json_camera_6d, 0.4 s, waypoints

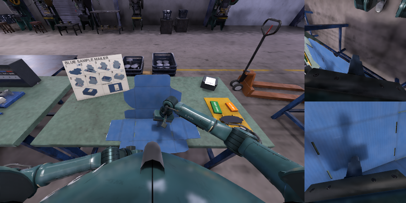R 39 150 651, -25 68 69, -97 -15 -21, 0. L -53 292 538, 49 40 77, -87 32 38, 0. Base. Head 0 46. Camera 586, 0 -70 -72
{"right": {"position": [0.039, 0.150, 0.651], "rotation": [0.037, 0.722, -0.690, -0.967, -0.148, -0.206], "gripper": 0.000}, "left": {"position": [-0.053, 0.292, 0.538], "rotation": [0.092, 0.858, -0.506, -0.869, 0.317, 0.380], "gripper": 0.000}, "base": [0.000, 0.000, 0.000], "head": [0.001, 0.802]}

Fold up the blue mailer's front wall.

{"right": {"position": [0.039, 0.159, 0.660], "rotation": [0.025, 0.720, -0.694, -0.968, -0.156, -0.198], "gripper": 0.000}, "left": {"position": [-0.053, 0.248, 0.520], "rotation": [0.085, 0.859, -0.506, -0.868, 0.313, 0.385], "gripper": 0.000}, "base": [0.000, 0.000, 0.000], "head": [0.001, 0.801]}
